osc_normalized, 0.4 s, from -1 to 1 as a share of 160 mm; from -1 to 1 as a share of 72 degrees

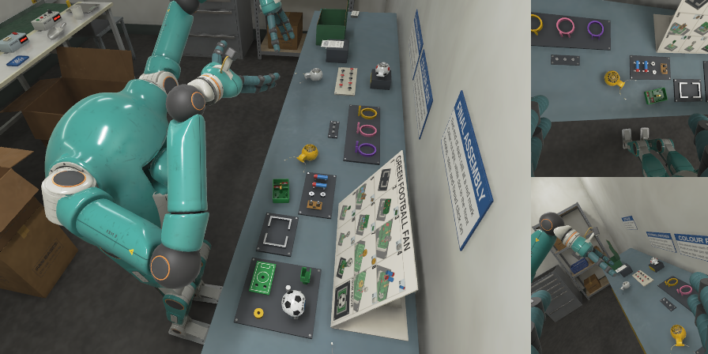R 381 93 536, 24 96 -14, 87 -28 -41, 126, tips 0 -75 146, 12 74 147, -12 74 147. L 398 425 437, 36 -19 -91, -6 -98 18, 126, tips 0 75 145, 12 -74 147, -12 -74 147. Base. Camera 618 -634 936, -20 67 -72, 97 23 -6

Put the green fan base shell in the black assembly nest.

[0.000, 0.000, 0.000, 0.000, 0.000, 0.000, -1.00, 0.000, 0.000, 0.000, 0.000, 0.000, 0.000, 0.000, 0.000, 0.000, 0.150, -0.048, -0.610, 0.000, -0.006, -0.191, -1.00, 0.000, 0.000, 0.000, 0.000, 0.000, 0.000, 0.000, 0.000, 0.000, 0.000, 0.000, 0.000]
